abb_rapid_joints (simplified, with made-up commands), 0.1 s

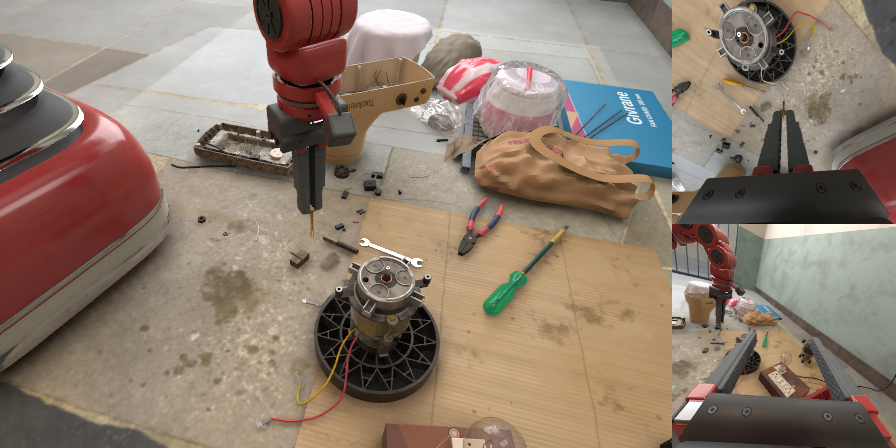R joints 42 24 -5 -2 77 -33 48, 677 -183 389, 32 94 -7, 93 -30 21, 80. L joints -23 7 32 22 63 -37 -10, 549 200 223, 0 -1 -100, -50 -87 1, 6. Torso joints 127. Camera 772 -127 572, -35 62 -70, 86 51 2
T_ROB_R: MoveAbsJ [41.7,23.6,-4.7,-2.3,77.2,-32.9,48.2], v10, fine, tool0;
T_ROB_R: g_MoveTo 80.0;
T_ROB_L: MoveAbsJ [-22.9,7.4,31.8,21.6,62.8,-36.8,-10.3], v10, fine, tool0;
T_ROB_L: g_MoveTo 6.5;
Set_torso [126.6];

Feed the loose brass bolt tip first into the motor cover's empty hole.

T_ROB_R: MoveAbsJ [41.7,23.6,-4.7,-2.3,77.2,-33.0,48.2], v10, fine, tool0;
T_ROB_L: MoveAbsJ [-27.3,9.3,31.8,18.4,57.2,-36.6,-28.6], v200, fine, tool0;
T_ROB_L: g_MoveTo 0.0;
